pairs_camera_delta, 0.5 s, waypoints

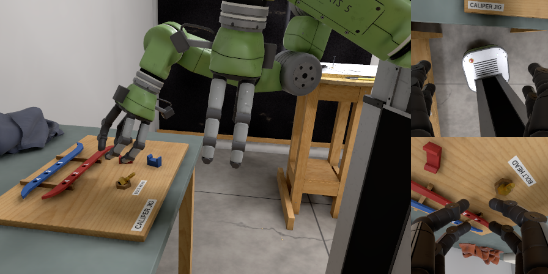R -196 30 662, -47 88 10, 58 39 -71, 26, tips 18 -21 147, 18 21 147, -18 21 146, -18 -21 146. L 29 -8 464, -12 89 43, 10 -42 90, 126, tips 18 74 147, 18 -74 147, -18 -74 147, -18 74 147. Base. Camera 349, 4 -94 -35

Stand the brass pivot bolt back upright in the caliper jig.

R: position x=+45 y=+12 z=-17 rotation rx=-10.1 ry=+11.0 rz=+9.5 grip=+1 thumb thumb_x=+0 thumb_y=+0 thumb_z=+0 index index_x=+0 index_y=+0 index_z=+0 middle middle_x=+0 middle_y=+0 middle_z=+0 ring ring_x=+0 ring_y=+0 ring_z=+0 | L: position x=+0 y=+0 z=+0 rotation rx=-0.1 ry=+0.0 rz=+0.1 | base forward=+0 left=+0 turn_left=+0.0
